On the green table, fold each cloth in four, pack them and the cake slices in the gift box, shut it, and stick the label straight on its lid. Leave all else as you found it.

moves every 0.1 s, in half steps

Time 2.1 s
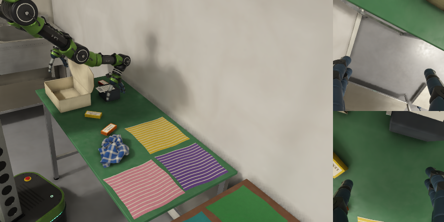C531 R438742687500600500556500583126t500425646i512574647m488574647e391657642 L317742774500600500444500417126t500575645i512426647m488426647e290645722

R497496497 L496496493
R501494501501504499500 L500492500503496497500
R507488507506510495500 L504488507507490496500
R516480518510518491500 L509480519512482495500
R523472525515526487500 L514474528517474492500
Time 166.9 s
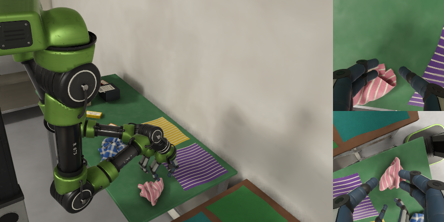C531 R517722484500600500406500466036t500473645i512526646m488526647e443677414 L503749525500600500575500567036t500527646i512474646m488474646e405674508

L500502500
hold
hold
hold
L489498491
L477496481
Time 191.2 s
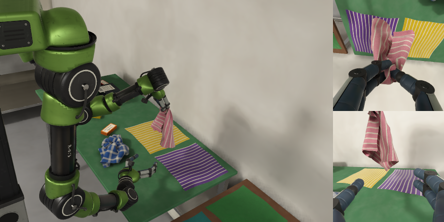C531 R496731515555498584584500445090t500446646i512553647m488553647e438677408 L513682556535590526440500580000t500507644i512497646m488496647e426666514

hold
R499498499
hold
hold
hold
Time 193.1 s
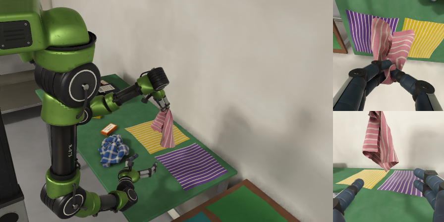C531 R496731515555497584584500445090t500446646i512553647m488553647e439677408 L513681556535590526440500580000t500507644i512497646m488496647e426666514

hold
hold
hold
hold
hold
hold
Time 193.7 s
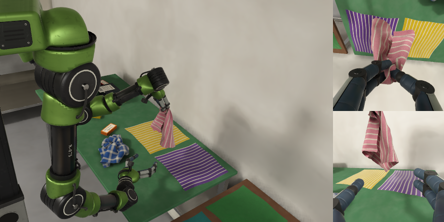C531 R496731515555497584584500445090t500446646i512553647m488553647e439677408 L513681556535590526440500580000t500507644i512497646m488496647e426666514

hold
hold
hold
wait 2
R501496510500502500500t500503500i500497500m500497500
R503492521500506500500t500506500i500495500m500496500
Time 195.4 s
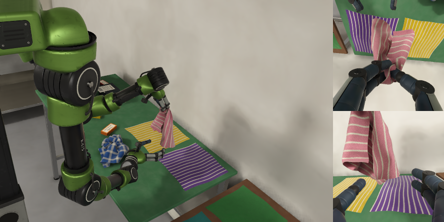C531 R508725537573500568568500427083t500450646i512549646m488549647e448677420 L513681556535590526440500580000t500507644i512497646m488496647e426666514

R545496543
R545498540
R538498533
R529498525
R516498515
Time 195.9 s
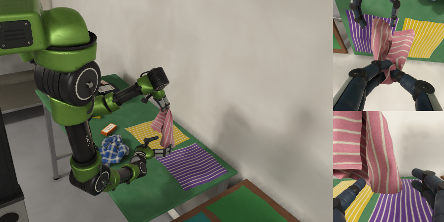C531 R516725545573500568568500427083t500450646i512549646m488549647e453676430 L513682556535590526440500580000t500507644i512497646m488496647e426666514

hold
hold
hold
R499498499
hold
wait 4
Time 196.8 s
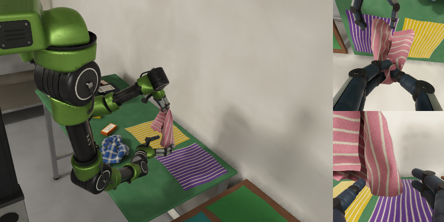C531 R517725546573500568568500427083t500450646i512549646m488549647e454676432 L513682556535590526440500580000t500507644i512497646m488496647e426666514

hold
Rt500505500i500495500m500495500
hold
Rt500505500i500495500m500495500
Rt500505500i500495500m500495500
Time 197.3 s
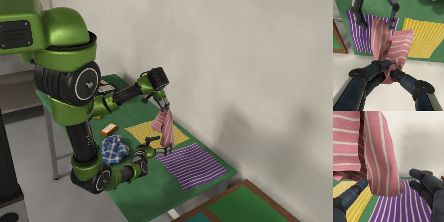C531 R517725546573500568568500427073t500454646i512545646m488544647e454676432 L513681556535590526440500580000t500507644i512497646m488496647e426666514

Rt500505500i500495500m500495500
Rt500505500i500495500m500495500
Rt500505500i500495500m500495500
Rt500505500i500495500m500495500
Rt500505500i500495500m500495500
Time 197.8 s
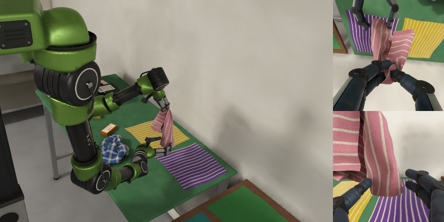C531 R517725546573500568568500427059t500462646i512538646m488537647e454676432 L513681556535590526440500580000t500507644i512497646m488496647e426666514

Rt500505500i500495500m500495500
Rt500505500i500495500m500495500
Rt500505500i500495500m500495500
Rt500505500i500495500m500495500
Rt500505500i500495500m500495500
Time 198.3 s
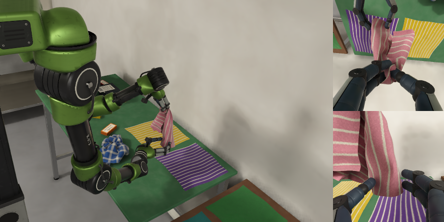C531 R517725546573500568568500427046t500468646i512531647m488531647e454676432 L513681556535590526440500580000t500507644i512497646m488496647e426666514

Rt500505500i500495500m500495500
Rt500505500i500495500m500495500
Rt500505500i500495500m500495500
Rt500505500i500495500m500495500
Rt500505500i500495500m500495500
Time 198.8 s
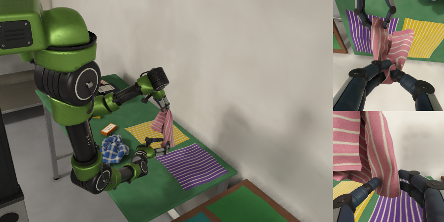C531 R517725546573500568568500427030t500477646i512523647m488523647e454676432 L513681556535590526440500580000t500507644i512497646m488496647e426666514

Rt500505500i500495500m500495500
Rt500505500i500495500m500495500
Rt500505500i500495500m500495500
Rt500505500i500495500m500495500
Rt500505500i500495500m500495500
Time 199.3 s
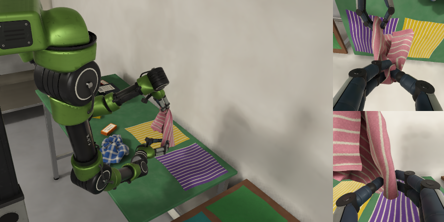C531 R517725546573500568568500427015t500484646i512516647m488516647e454676432 L513681556535590526440500580000t500507644i512497646m488496647e426666514

Rt500505500i500495500m500495500
Rt500505500i500495500m500495500
Rt500505500i500495500m500494500
Rt500505500i500495500m500494500
Rt500505500i500495500m500494500
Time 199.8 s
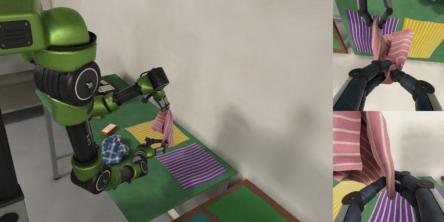C531 R517725546573500568568500427000t500491646i512509647m488508647e454676432 L513681556535590526440500580000t500507644i512497646m488496647e426666514

Rt500505500i500495500m500494500
Rt500506500i500495500m500494500
Rt500507499i500494499m500493499
Rt500503499i500493499
Rt500509496i500493497m500491496
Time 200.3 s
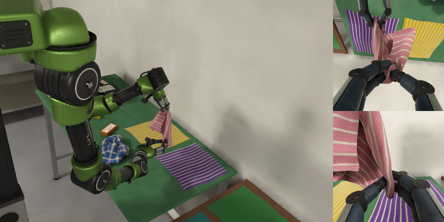C531 R517725546573500568568500427000t500493647i512506648m488506649e454676432 L513682556535590526440500580000t500507644i512497646m488496647e426666514

Rt500520489i500485492m500483491
Rt500530481i500478487m500475486
Rt500532479i500476486m500473485
hold
Rm500474485
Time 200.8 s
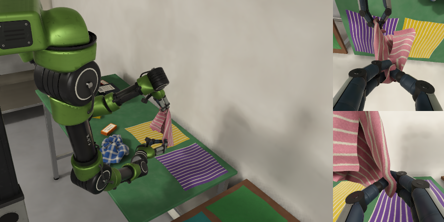C531 R517725546573500568568500427000t500494646i512505647m488505648e454676432 L513682556535590526440500580000t500507644i512497646m488496647e426666514

hold
hold
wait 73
R500498492496498498500 L497498497503504500500
R505496485489496497500 L494500497507510502500
R511492471479494492500 L492502494514518503500
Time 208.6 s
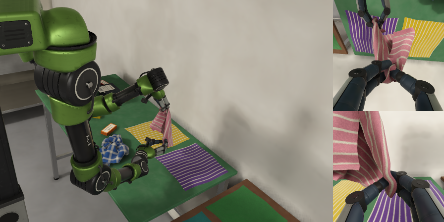C531 R518725545572501569569498428000t500494646i512505647m488505648e454676430 L513682556535590527442499581000t500507644i512497646m488496646e425667514

R516488461472492490500 L489504491518524505500
R519486456468490489500 L488504490520526507500
R520484454468490489500 L488504490521528508500
R519484456465490489500 L488506490521528508500
R518484457465490489500 L489506491522528507500
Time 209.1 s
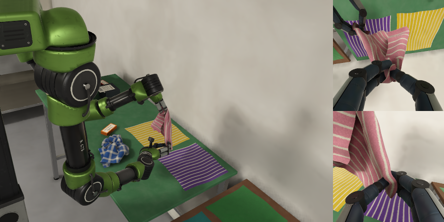C531 R521723536568511573573477436000t500494646i512504647m488505648e449677421 L511683554536587532459484590000t500507644i512498646m488496646e419670511

R519484458465490489500 L488508492522528507500
R517484460465488489500 L488508492522530507500
R517482460465490489500 L488508492521530505500
R516482461465490489500 L488508490520528507500
R514480462465490489500 L488508490520528507500
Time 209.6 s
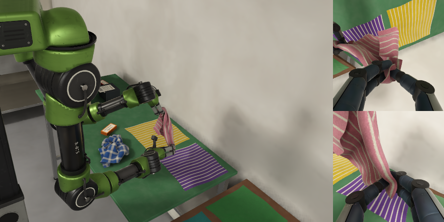C531 R525720529563523574575459449000t500495646i512504647m488505648e446677417 L509684553539584537477470593000t500507644i512498646m488496646e410673509

R513480464465490489500 L489508491522528507500
R511478465465490489500 L488510492522528507500
R511478468465490489500 L488510492522530507500
R510478469465488489500 L486510491522530507500
R508476471465488489500 L486512491520528507500
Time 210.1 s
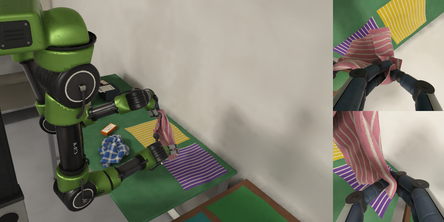C531 R528716521560538571574440470000t500495646i512504647m488505648e445677416 L507687551543580542501453588000t500507644i512498646m488496646e400676508

R508474471465490489500 L489510491520528507500
R507474472465490489500 L489510491521528505500
R508472473465490489500 L488512492522530507500
R507472475465490489500 L486514491522530507500
R507468475465490489500 L488514492521528508500
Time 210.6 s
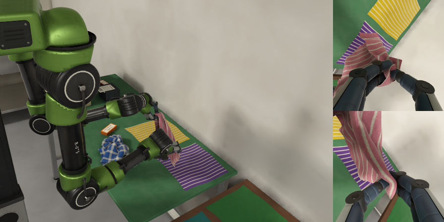C531 R530711515558550565570429492000t500495646i512504647m488505648e447677418 L505689550548576544522441578000t500507644i512498646m488496646e390677507

R505468473465490489500 L488516492520528507500
R504466475465490489500 L489516491521528505500
R505466476465488489500 L488516490521530505500
R504464478465488489500 L486516491522530507500
R502466479465490489500 L488516492521528508500
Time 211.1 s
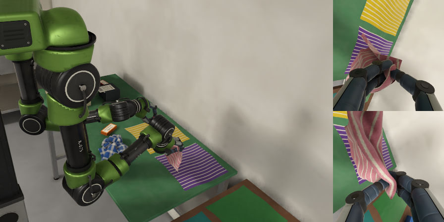C531 R531705510557559556564425514000t500495646i512504647m488505647e451677422 L503692548553572545538433563000t500507644i512499646m488496646e381677507

R501464480465490489500 L488518492521528508500
R501464480466490490500 L488518492520528507500
R502468485471492492500 L489516494518524505500
R499474487478494493500 L492512494514520503500
R499484493487496495500
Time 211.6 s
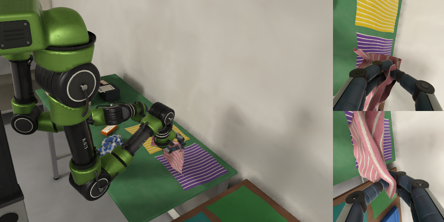C531 R532698505558567545556426538000t500495646i512504647m488505647e455677427 L501696547558568544553427543000t500507644i512499646m488496646e374677506

hold
L497500497
hold
hold
hold
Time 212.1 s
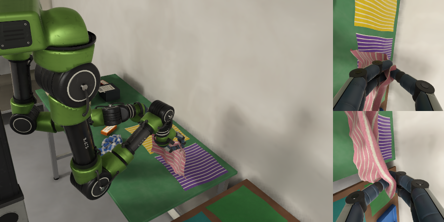C531 R532697505559568544555427540000t500495646i512504647m488505647e455677427 L501697546559568544554427541000t500506644i512499646m488496646e373677506

hold
hold
hold
hold
hold
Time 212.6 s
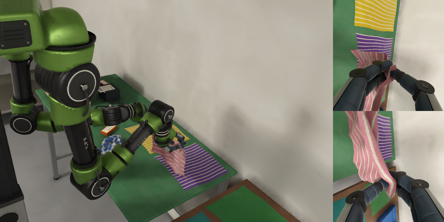C531 R532697505559568544555427540000t500495646i512504647m488505647e455677427 L501697546559568544554427541000t500506644i512499646m488496646e373677506

hold
hold
hold
hold
hold
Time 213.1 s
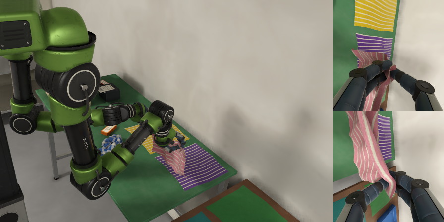C531 R532697505559568544555427540000t500495646i512504647m488505647e455677427 L501697546559568544554427541000t500506644i512499646m488496646e373677506

hold
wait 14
R499510499497500500500 L497510500500500503500
R499522496497500503500 L496524501498500504500
R497540494496498504500 L494542500497500506500
R498554491494498505500 L490554498495500507500
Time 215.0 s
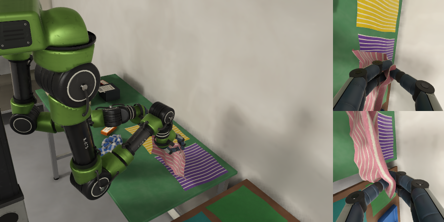C531 R532700505558569543556428541000t500495646i512504647m488505647e455677427 L501700547558569543556428541000t500506644i512499646m488496646e373677506

R493564490493498507500 L487562495494500508500
R492566488491500508500 L486564494494500508500
R487564485492500510500 L481564491492500510500
R481560482492500510500 L477562486492502510500
R474558478492500510500 L471558480492502510500
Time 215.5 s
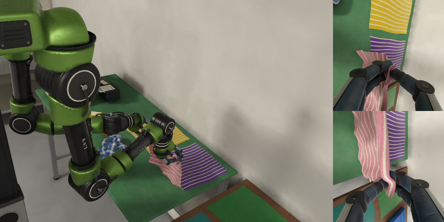C531 R530714502553575540560434545000t500495646i512504647m488505647e454677425 L498714545553575540560434545000t500507644i512499646m488496646e372677506

R470556473492500510500 L467556479492500510500
R466554472492500510500 L464554476492500510500
R463552471492500510500 L463552474492500510500
R462548470494500508500 L460550471492500510500
R460544471494500508500 L460546471494500508500
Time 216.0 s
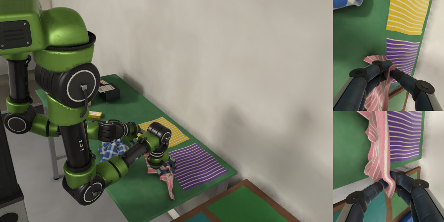C531 R523726497548580535564440549000t500495646i512504647m488505647e450677422 L491726540548580535564441548000t500507644i512499646m488496646e368676506

R466536474495500507500 L463538474495500507500
R471528477495500507500 L471528480497500506500
R481516485 L482516486
hold
hold
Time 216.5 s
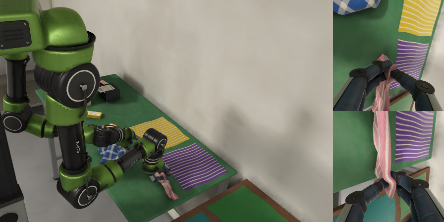C531 R518731493545583533566444550000t500495646i512504647m488505647e447677418 L485732536545583534566444549000t500507644i512499646m488496646e364676507

R499500499
hold
hold
B498500500
B489500501
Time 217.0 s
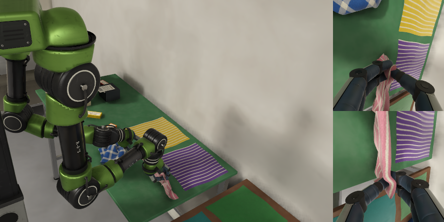C531 R518732492544583533566445550000t500495646i512504647m488505647e447677418 L485732536545583533567444550000t500507644i512499646m488496646e364676506

L496498498 B474500502
B460500502
B452499503
B452499503
B460500502
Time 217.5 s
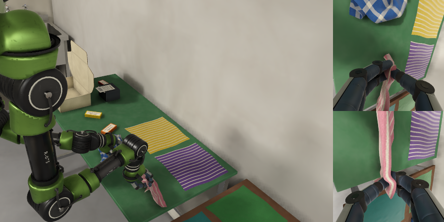C531 R500731481544583534566444551000t500495646i512504647m488505647e430677406 L467731524545583534566444550000t500507644i512499646m488496646e346676494

B475500501
hold
hold
hold
hold
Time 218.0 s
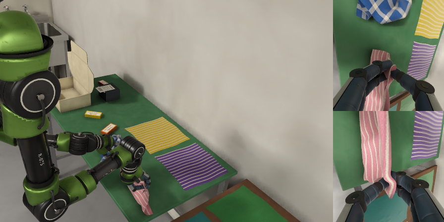C531 R498732479544583533566445551000t500495646i512504647m488505647e427677403 L464732522544583534566445551000t500507644i512499646m488496646e343676490

hold
hold
hold
hold
hold
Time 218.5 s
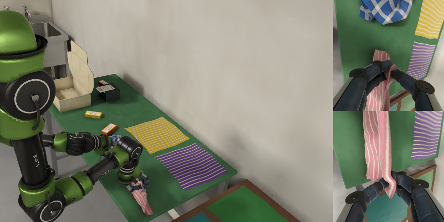C531 R495731477544583534566444551000t500495646i512504647m488505647e426677403 L462731521544583534566444550000t500507644i512499646m488496646e342676490

hold
hold
hold
hold
hold
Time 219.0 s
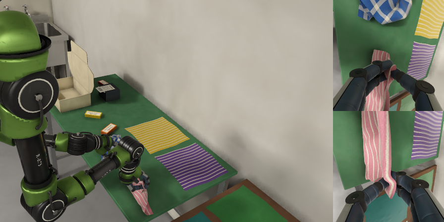C531 R496731478544583534566444551000t500495646i512504647m488505647e426677403 L463732521544583534566444550000t500507644i512499646m488496646e342676490

hold
hold
hold
hold
hold
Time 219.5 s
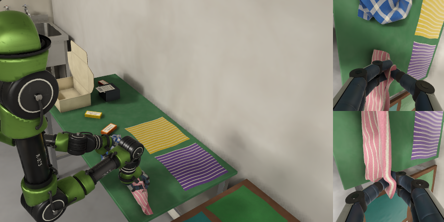C531 R496732478544583534566445551000t500495646i512504647m488505647e426677403 L463732521544583534566444550000t500507644i512499646m488496646e342676490

hold
hold
hold
hold
hold
hold
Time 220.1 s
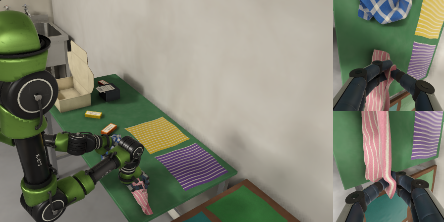C531 R496732478544583534566445551000t500495646i512504647m488505647e426677403 L463732521544583534566444550000t500507644i512499646m488496646e342676490

hold
hold
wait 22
R504488502501500499500 L506488503501500499500
R513474505503500497500 L514474506503500497500
R524456511505502493500 L525456512505502493500
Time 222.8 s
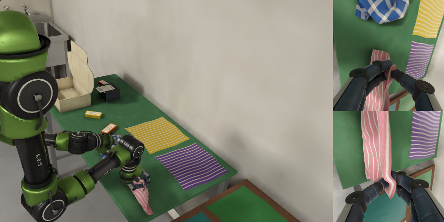C531 R497729478545582534565443550000t500495646i512504647m488505647e426677403 L464729522545582535565443550000t500507644i512499646m488496646e343676490

R532444517506502492500 L533444518506502492500
R537436523508502490500 L540436523506502492500
R540434526508502490500 L543432526508502490500
R541434527508502490500 L543434529508502490500
R544436530508500490500 L542436532509500489500
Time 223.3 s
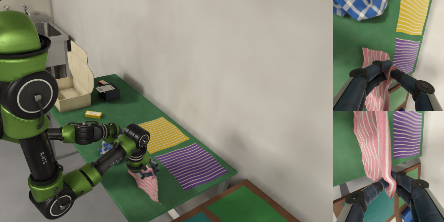C531 R505717483550578538563437546000t500495646i512504647m488505647e430677408 L472717527550578537563437546000t500507644i512499646m488496646e347677490

R544440533508500490500 L545438535508500488500
R547442536508500488500 L547442536508500488500
R552452539508500488500 L552452539508500490500
R558464542508500490500 L558464542508500490500
R563474545506500492500 L562474547506500492500
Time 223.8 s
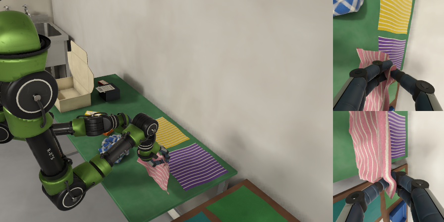C531 R517706492556571542557430543000t500495646i512504647m488505647e437676415 L485706536556571542557430542000t500506644i512499646m488496646e357677490

R564482547505500493500 L564482550506500492500
R566492548503500494500 L566492548
R563502545 L562500547
R549512536 L549512536
R533520524 L533518524500500500500
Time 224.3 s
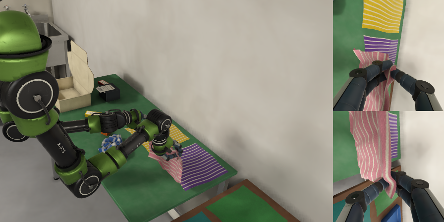C531 R530706502558569543555428541000t500495646i512504647m488505647e447672424 L498706546558569543555428541000t500506644i512499646m488496646e371677493

R516516512500500500500 L515516513
L504508504
hold
hold
hold
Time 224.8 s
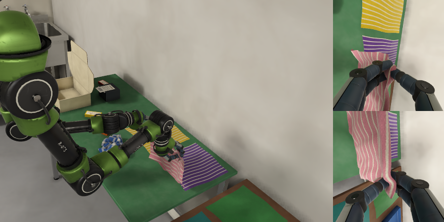C531 R532707503558569543556428541000t500495646i512504647m488505647e449671426 L499707547558569543555428541000t500506644i512499646m488496646e373676494

hold
hold
hold
hold
hold
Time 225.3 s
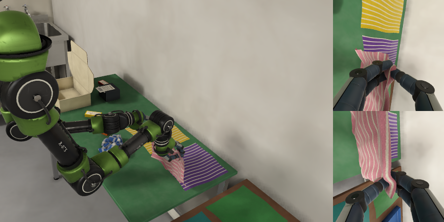C531 R532708503558569543556428541000t500495646i512504647m488505647e449671426 L499708547558569543555428541000t500506644i512499646m488496646e373676494

hold
hold
hold
hold
hold
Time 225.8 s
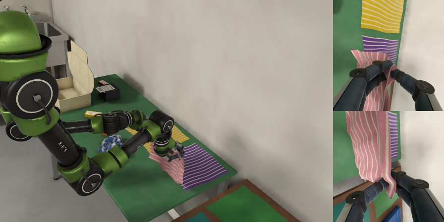C531 R532708503558569543556428541000t500495646i512504647m488505647e449671426 L499708547558569543555428541000t500506644i512499646m488496646e373676494

hold
hold
hold
hold
hold
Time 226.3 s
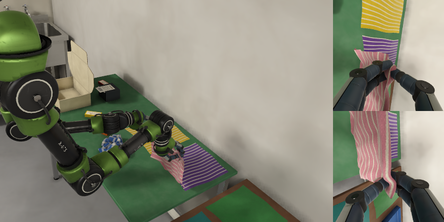C531 R532708503558569543556428541000t500495646i512504647m488505647e449671426 L499708547558569543555428541000t500506644i512499646m488496646e373676494

hold
hold
hold
hold
hold
